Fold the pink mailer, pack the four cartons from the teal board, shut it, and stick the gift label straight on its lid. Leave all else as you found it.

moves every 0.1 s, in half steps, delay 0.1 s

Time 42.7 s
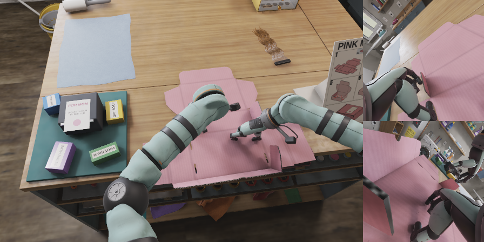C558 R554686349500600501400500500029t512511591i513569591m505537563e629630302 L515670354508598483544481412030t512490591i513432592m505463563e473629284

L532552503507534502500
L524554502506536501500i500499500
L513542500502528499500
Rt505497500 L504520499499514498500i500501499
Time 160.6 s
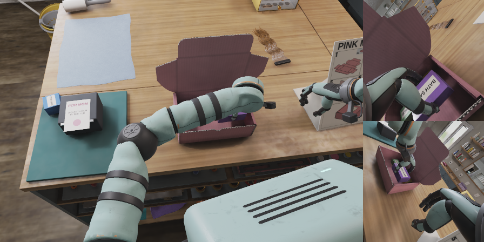C558 R592643353500600500446500584030t513518604i518561605m504560605e655594279 L540667366501600493515493401051t514493605i517431605m503430605e475626314

L498542491
L499534493t500485499m501505499
L498524494
L498518494
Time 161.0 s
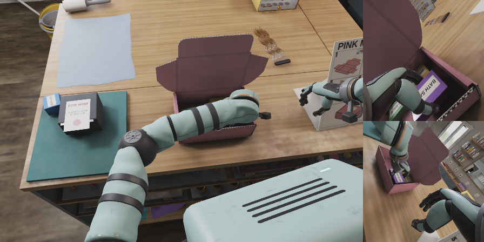C558 R592643353500600500446500584030t513518604i518561605m504560605e655594279 L541676365501600493514493401051t514494605i517431605m503430605e475632313

L498508497
hold
hold
hold
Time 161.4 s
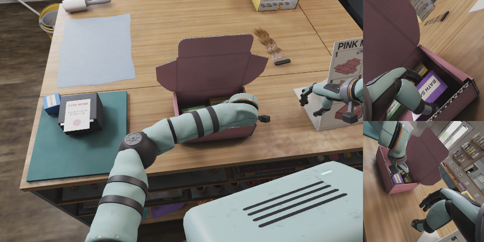C558 R592642353500600500446500584030t513518604i518561605m504560605e655594279 L541678364501600494514494401050t514494605i517431605m504431605e475633313

Lt499489500i500507500m500503500
Lt500496500i500502500m500501500
Lt500501500i500499500m500499500
Lt500501500
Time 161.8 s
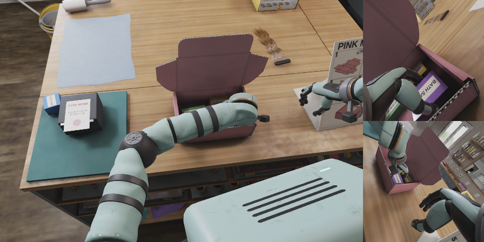C558 R592643353500600500446500584030t513518604i518561605m504560605e655594279 L540679365501600493515493401052t514495605i518431605m504430605e475634313

L498496497t500502500i500498500m500498500
Lt500502500i500497500m500497500
Lt500503500i500497500m500496500
Lt500502500m500495500
Lt501500500
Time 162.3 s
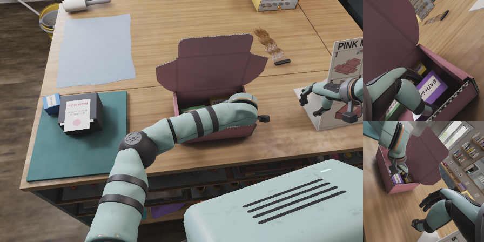C558 R592643353500600500446500584030t513518604i518561605m504560605e655594279 L540678364501600493514493401058t514498605i518427605m504429605e475634313

Lt500499500m500495499
L499492498
L498462501
L495432504
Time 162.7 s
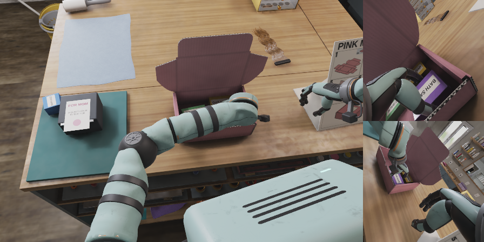C558 R592643353500600500446500584030t513518604i518561605m504560605e655594279 L540677365501600493515493401059t514498605i518426605m504425604e475633313

L482414506i500498500m500499501
L467412510t499500500m500501501
L455436505
L446464496500498500500
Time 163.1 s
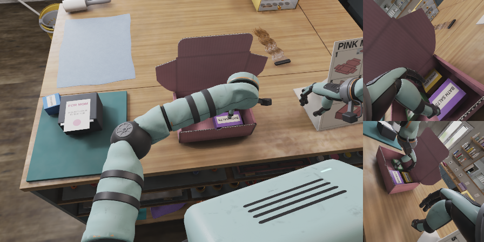C558 R592643353500600500446500584030t513518604i518561605m504560605e655594279 L536660367501600493514493401061t514497605i518425605m504424605e472625314

L437476491500496500500
L429480487498496501500
L420482486498496501500
L415482485500496500500
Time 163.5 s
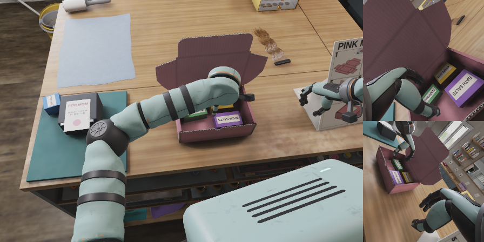C558 R592643353500600500446500584030t513518604i518561605m504560605e655594279 L522655365501600493517493402060t513498605i518425605m504425605e459623314

L411484483498496501500
L406488484498494501500
L401490484498494501500e424504471
L400490482498494501500
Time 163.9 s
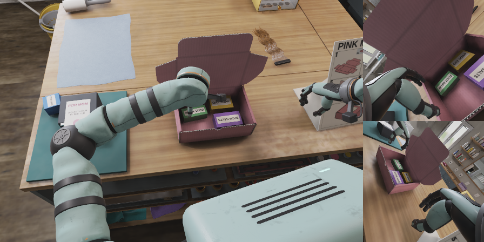C558 R592643353500600500446500584030t513518604i518561605m504560605e655594279 L502653361501600494520493402060t513497605i518425605m504425605e442621309

L398492483
L396492485498496501500
L398494483500494500500
L401496484500494500500
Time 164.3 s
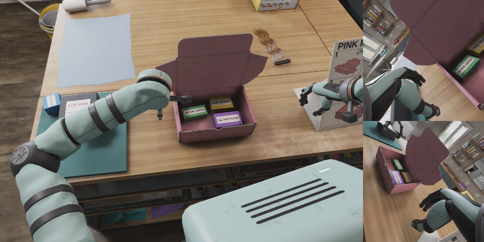C558 R592643353500600500446500584030t513518604i518561605m504560605e655594279 L480651357501600493523493403060t513497605i518425605m504425605e425622299

L403496487498494501500e445508449
L406496487498494501500
L410498492
L411498496500496500500
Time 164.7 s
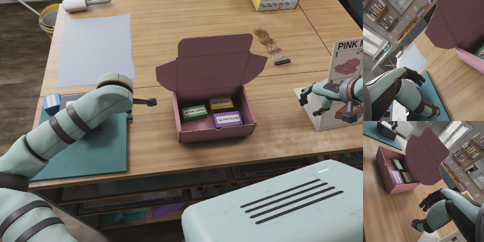C558 R592643353500600500446500584030t513518604i518561605m504560605e655594279 L459651354502600493527493404060t513497605i518425605m504425605e412622287

L411498503500494500500
L412500511500494500500
L410500517500494500500
L407502524498494501500
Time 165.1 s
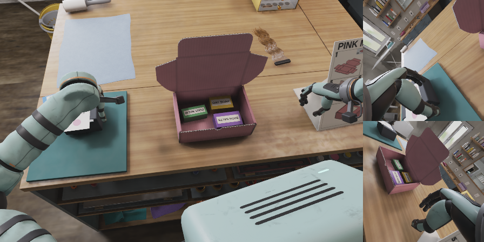C558 R592642353500600500446500584030t513518604i518561605m504560605e655594279 L440651355503600493531493405060t513497605i518425605m504425605e405622277

L408502531500494503500
L409504536501494502500
L408506539
L406506543501496502500
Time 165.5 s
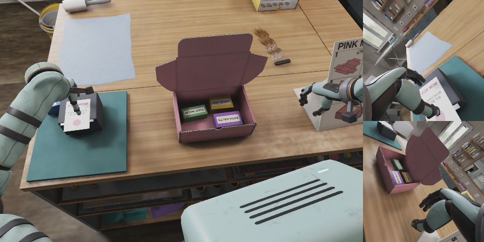C558 R592642353500600500446500584030t513518604i518561605m504560605e655594279 L419653362503600492535492407060t513497605i518425605m504425605e403623274

L407504547501494502500
L408506551503494500500
L408508551504494502500
L414510549502494503500
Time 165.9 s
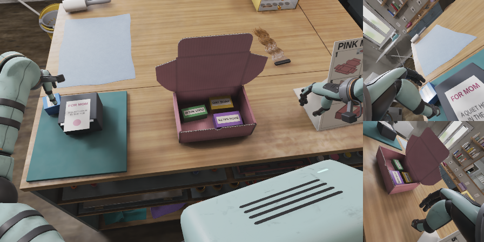C558 R592642353500600500446500584030t513518604i518561605m504560605e655594279 L398654373504600493538492408060t513497605i518425605m504425605e407624280

L449506529
hold
hold
hold
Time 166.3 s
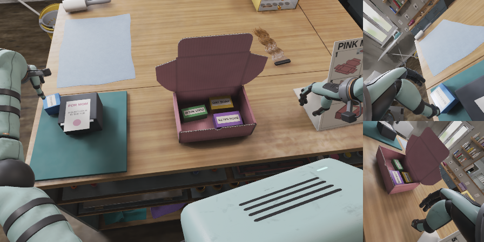C558 R592643353500600500446500584030t513518604i518561605m504560605e655594279 L388656378503600493540492409060t513497605i518425605m504425605e414623289

hold
hold
hold
L503498498
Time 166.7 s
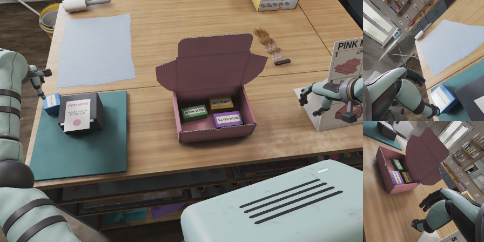C558 R592642353500600500446500584030t513518604i518561605m504560605e655594279 L388656378503600493540493409060t513497605i518425605m504425605e414623289

hold
hold
hold
L502520499t500506500i500494500m500494500
L502544499t500508500i500492500m500491500
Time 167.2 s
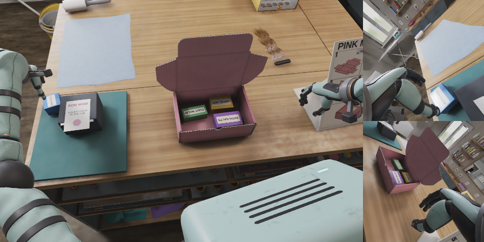C558 R592642353500600500446500584030t513518604i518561605m504560605e655594279 L388656378503600493540493409060t513497605i518425605m504425605e414623289

L502554499i500492500
L500554497500498500500i500496500
L502554496
L502550496
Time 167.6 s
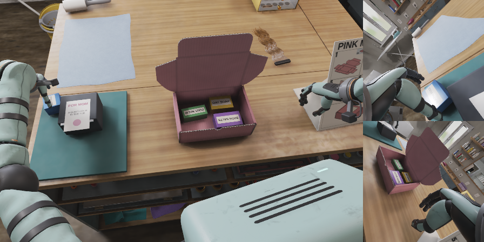C558 R592643353500600500446500584030t513518604i518561605m504560605e655594279 L389668378503600493541493409077t513505605i518416605m504416605e414629288

L500530497
L500506497
hold
hold
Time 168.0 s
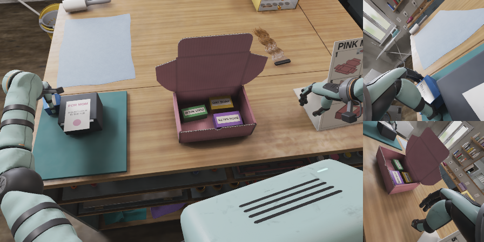C558 R592642353500600500446500584030t513518604i518561605m504560605e655594279 L389675378503600493541493409077t513506605i518416605m504416605e415632288

hold
hold
L500496497
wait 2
Lt500496500i500505500m500505500
L501496494
Lt500496500i500505500m500505500
L500496497t500497500i500505500m500505500
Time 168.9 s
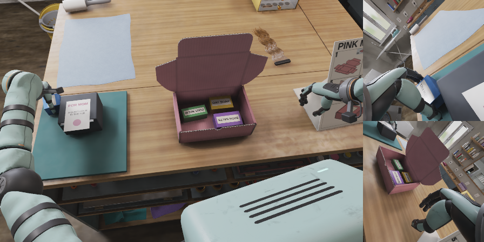C558 R592642353500600500446500584030t513518604i518561605m504560605e655594279 L389675378503600493541493409071t513503605i518420605m504419605e414632288

Lt500497500i500505500m500505500
Lt500497500i500505500m500505500
Lt500497500i500505500m500505500
Lt500497500i500505500m500505500
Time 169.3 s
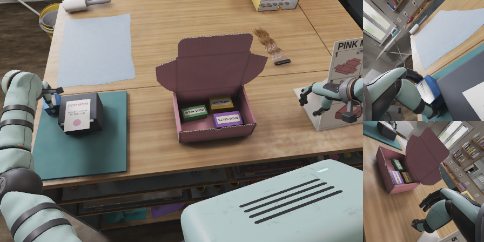C558 R592642353500600500446500584030t513518604i518561605m504560605e655594279 L388675378503600493541493409062t513499605i518425605m504425605e414632288

Lt500497500i500505500m500505500
Lt500497500i500499500m500505500
Lt500497500i500498500m500505500
Lt500501500i500501500m499500500
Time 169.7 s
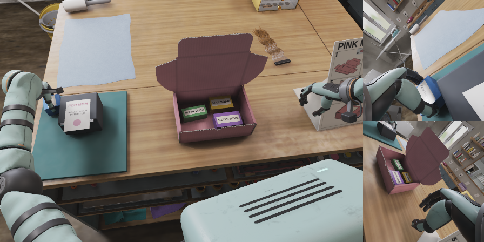C558 R592642353500600500446500584030t513518604i518561605m504560605e655594279 L388675378503600493541493409054t513496605i518429605m504430605e414632288

Lt500495500i500506500m500501500
Lt500490500i500509500m500503500
Lt500486499i500509499m500505499
hold
L502476496t500486499i500510499m500506499
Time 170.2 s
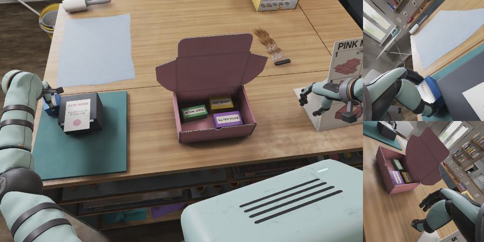C558 R592642353500600500446500584030t513518604i518561605m504560605e655594279 L388675378503600493541493409051t513494605i518431605m503431605e414632288

L500438497
L502414496
L505412493500502500500
L509424493
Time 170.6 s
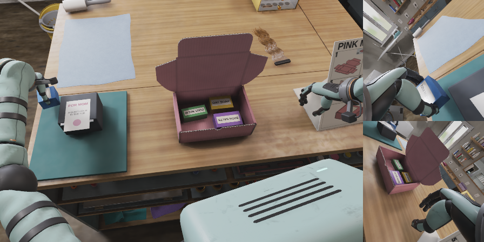C558 R592642353500600500446500584030t513518604i518561605m504560605e655594279 L389662378503600493541493409051t513495605i518432605m503431605e414627288

L513440490500502500500
L519458488500502500500
L529472485500504500500
L545480480500504500500
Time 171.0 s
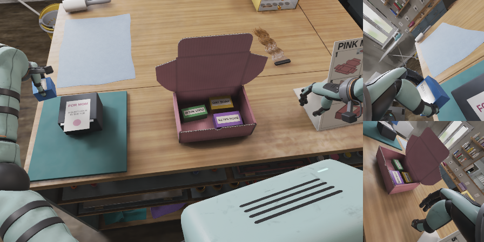C558 R592643353500600500446500584030t513518604i518561605m504560605e655594279 L392651376502600493539493408051t513495605i518432605m503431605e412623287

L563484474499504498500
L577486468500506497500
L587490465499506498500
L597492465499506498500
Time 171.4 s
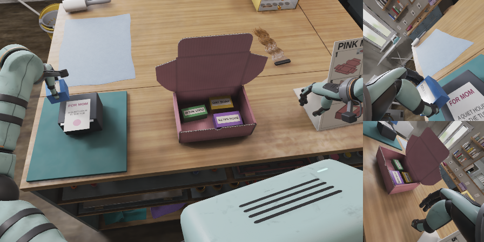C558 R592642353500600500446500584030t513518604i518561605m504560605e655594279 L407648371502600494535494407051t513495605i518432605m503431605e408624282

L603492465499506498500
L605494469499506498500
L603494473499506498500
L601496474499506498500
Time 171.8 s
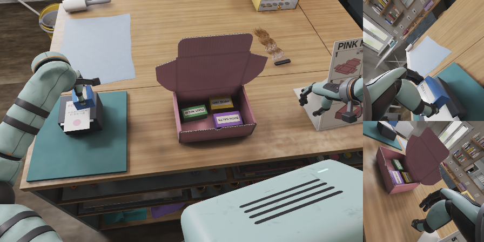C558 R592642353500600500446500584030t513518604i518561605m504560605e655594279 L429647365501600494532494405051t513495605i518432605m503431605e407624280

L600498475499506498500t502486499i499509499
L601500477499506498500
L604500477499506498500
L605502479499506498500
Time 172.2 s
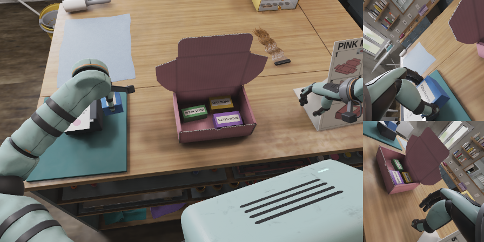C558 R592642353500600500446500584030t513518604i518561605m504560605e655594279 L451648361501600493528493404051t514495605i517432605m503431605e410623284

L608504482499506498500
L609504483500506497500
L609506486502506499500
L607508490500506500500
